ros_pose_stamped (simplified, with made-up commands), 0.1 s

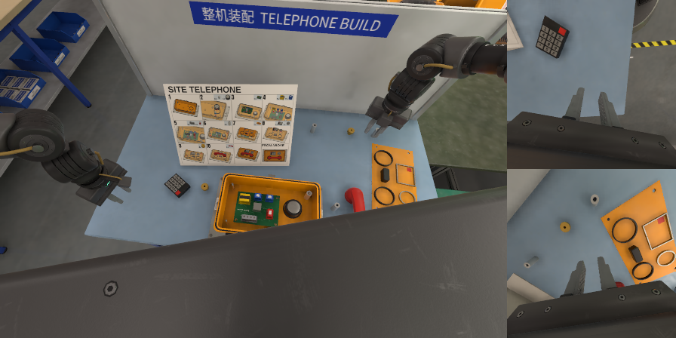R 492 -497 933, 0 1 -100, -67 -74 -1, 24. L 401 340 932, 0 0 -100, -83 55 0, 28. Base. Camera 112 -12 1558, 44 -7 -90, -17 -99 0
right_pose: {position: {x: 0.4921, y: -0.4973, z: 0.9331}, orientation: {x: -0.934, y: 0.357, z: 0.004, w: 0.006}}
right_gripper: {position: 0.0236}
left_pose: {position: {x: 0.4014, y: 0.3404, z: 0.9320}, orientation: {x: -0.472, y: 0.882, z: 0.001, w: 0.000}}
left_gripper: {position: 0.0277}
base: {forward: 0.0000, left: 0.0000, turn_left: 0.000}

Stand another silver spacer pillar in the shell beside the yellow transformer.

right_pose: {position: {x: 0.5289, y: -0.5552, z: 0.9310}, orientation: {x: -0.974, y: 0.228, z: -0.001, w: 0.002}}
left_pose: {position: {x: 0.4016, y: 0.3411, z: 0.9316}, orientation: {x: -0.472, y: 0.882, z: 0.000, w: 0.000}}
